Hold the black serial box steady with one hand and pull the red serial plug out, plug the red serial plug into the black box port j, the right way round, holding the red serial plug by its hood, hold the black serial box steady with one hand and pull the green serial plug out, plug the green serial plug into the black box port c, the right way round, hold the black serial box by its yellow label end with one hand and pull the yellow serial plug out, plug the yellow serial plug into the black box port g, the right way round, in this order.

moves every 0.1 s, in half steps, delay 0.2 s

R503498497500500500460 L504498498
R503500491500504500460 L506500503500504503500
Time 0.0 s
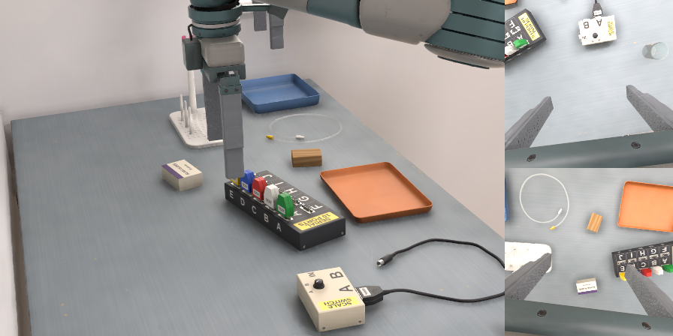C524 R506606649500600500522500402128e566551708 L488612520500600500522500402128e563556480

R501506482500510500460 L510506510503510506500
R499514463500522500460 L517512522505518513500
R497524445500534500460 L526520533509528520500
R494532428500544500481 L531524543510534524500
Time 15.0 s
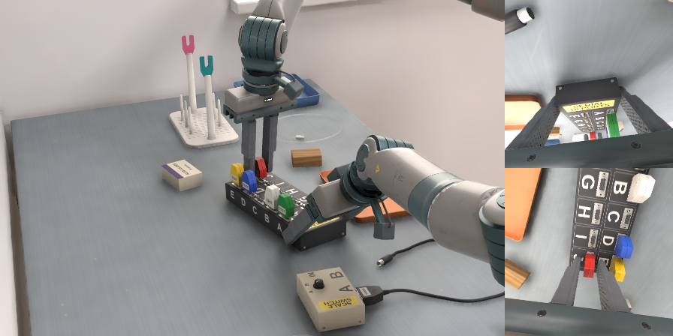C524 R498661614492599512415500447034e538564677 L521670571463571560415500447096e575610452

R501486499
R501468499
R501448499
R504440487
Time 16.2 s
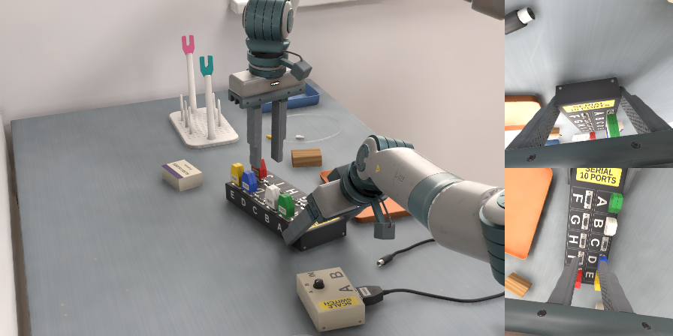C524 R503650594496600507415500448034e535558664 L521670571463572559415500447096e575610452

R528518407491500495500
R520534436493500496500
R512552464
R505556486
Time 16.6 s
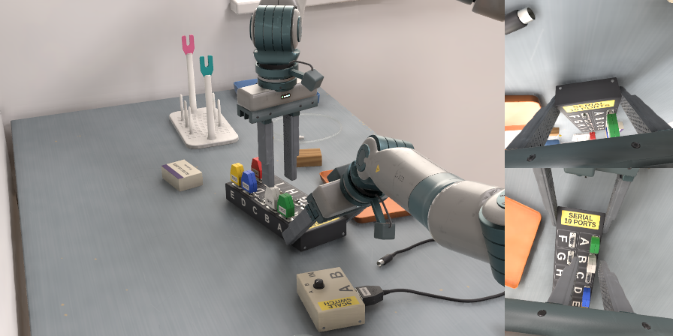C524 R508651576499600502415501448034e532560653 L521670571463572559415500447096e575610452

R503550497
R500534500
hold
R501508501
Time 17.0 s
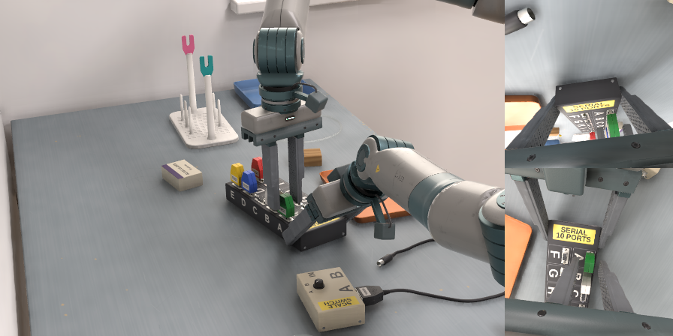C524 R509659573500600500415500448034e530566651 L521670571463572559415500447096e575610452

Re500498494
R501500501
hold
hold
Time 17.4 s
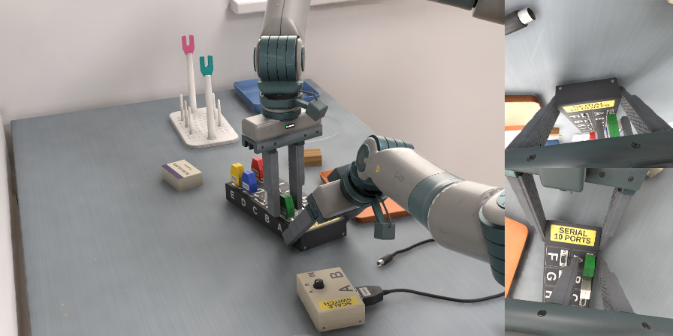C524 R509661573500600500415500448034e530565651 L521670571463572559415500447096e575610452

R500500500500500500466
hold
hold
hold
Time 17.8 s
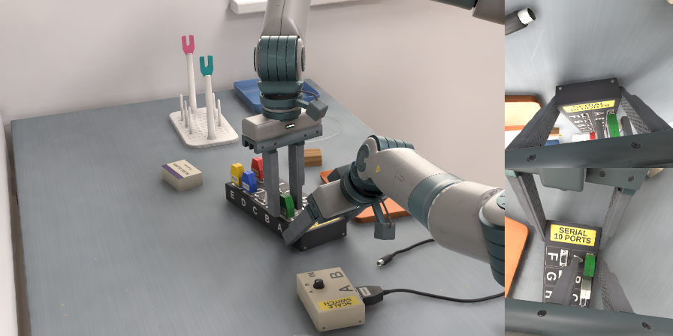C524 R509661573500600500415500448025e530565651 L521670571463572559415500447096e575610452

R501498501499500499500
R501496501490500496500
R500492503483500492500
R500490500493500496500
R500488500509500505500
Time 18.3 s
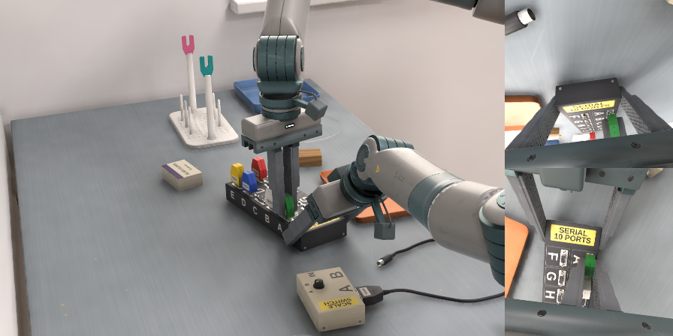C524 R509661573501600498415500448014e530567653 L521670571463572559415500447096e575610452

R501488499523500514500
R503488497526500516500
R501488499510500507500
R501488501491500495500
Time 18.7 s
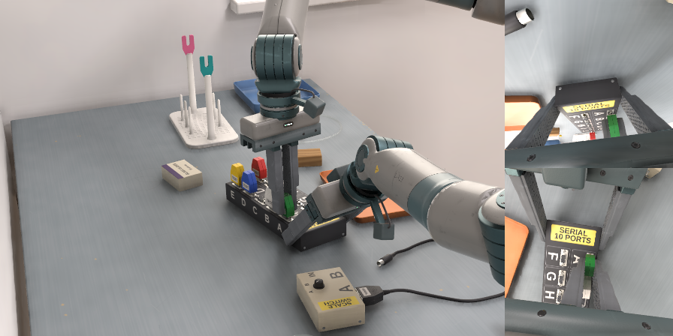C524 R509661573499600502415500448014e530564648 L521670571463572559415500447096e575609452

R500488503477500486500
R500488503473500485500
R501488501489500495500
R503494500506500506500e500488483
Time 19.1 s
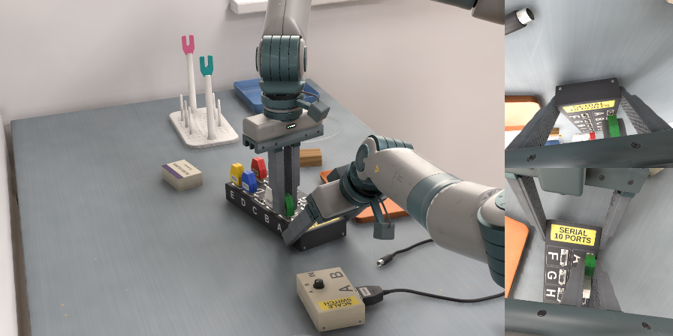C524 R509660573500600501415500448014e530565651 L521670571463572559415500447096e575609452

R503498500513500507500e498482465
hold
R501500501
R501500501501500501500
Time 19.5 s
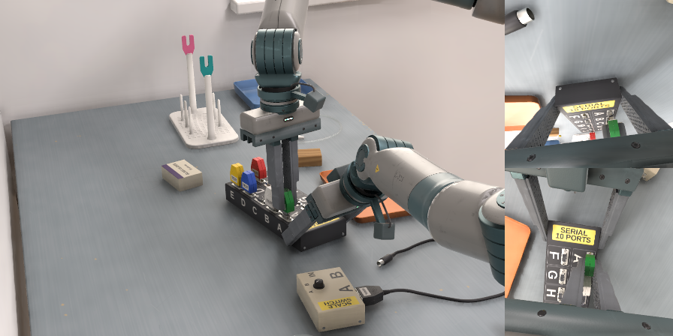C524 R509659573500600499415500448014e530564651 L521670571463572559415500447096e575610452

hold
hold
R501490501
R501478501
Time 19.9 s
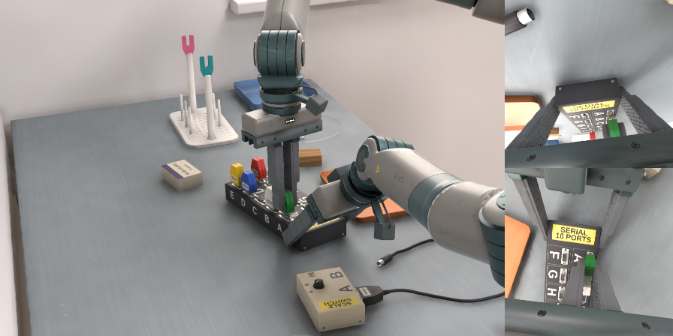C524 R509659573500600500415500448014e530564651 L521670571463572559415500447096e575610452

R501456501
R499440504
R489438520
R477448539
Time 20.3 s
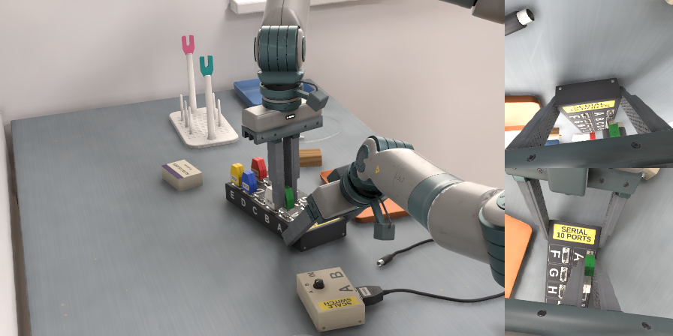C524 R509656573500600500415500448014e531563651 L521670571463572559415500447096e575610452

R462468563e512492548
R452486582e513504556
R454506580e510514554
R462522566e505522541
